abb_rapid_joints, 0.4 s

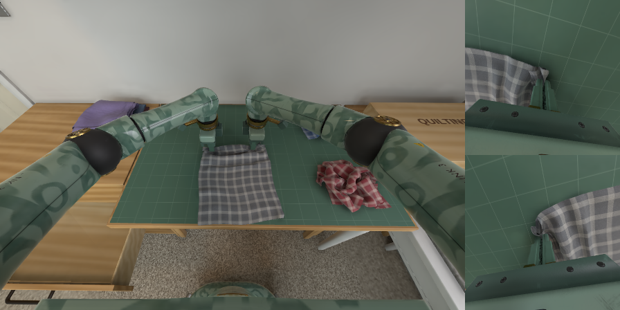R joints 83 9 -89 54 104 -93 -16, 603 -78 821, 4 1 -100, -100 1 -4, 3. L joints 77 10 -78 58 97 -100 -13, 595 80 820, 4 -1 -100, 100 -1 4, 3. Torso joints 294. Base. Head 0 52. Camera 159 0 1323, 62 0 -78, 0 -100 0
T_ROB_R: MoveAbsJ [82.9,9.1,-88.5,54.1,104.1,-93.3,-15.5], vmax, fine, tool0;
T_ROB_R: g_MoveTo 2.6;
T_ROB_L: MoveAbsJ [77.4,10.4,-78.0,58.0,97.4,-100.4,-13.0], vmax, fine, tool0;
T_ROB_L: g_MoveTo 2.6;
Set_torso [294.0];
Set_base [0.0,0.0,0.0];
Set_head [0.1,51.6];

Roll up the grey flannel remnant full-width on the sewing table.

T_ROB_R: MoveAbsJ [83.7,9.8,-88.6,56.1,100.4,-90.8,-14.8], vmax, fine, tool0;
T_ROB_R: g_MoveTo 4.3;
T_ROB_L: MoveAbsJ [78.2,10.3,-77.7,57.8,93.1,-97.2,-14.3], vmax, fine, tool0;
T_ROB_L: g_MoveTo 4.6;
Set_base [-0.1,0.0,0.0];
Set_head [0.1,51.7];
